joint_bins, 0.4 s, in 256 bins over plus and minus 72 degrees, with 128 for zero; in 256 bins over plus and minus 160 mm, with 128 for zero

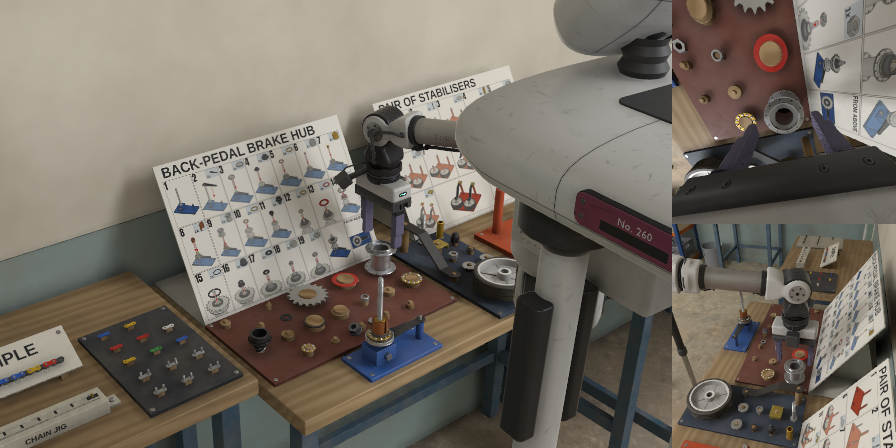R joints 50 94 -100 72 -83 82 -75, 842 -164 82, 0 -1 -100, 100 9 0, 73. Torso joints 659. Camera -442 791 948, 74 -49 -47, -55 -84 1

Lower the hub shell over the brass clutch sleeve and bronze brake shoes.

127 127 127 127 128 127 128 170 128
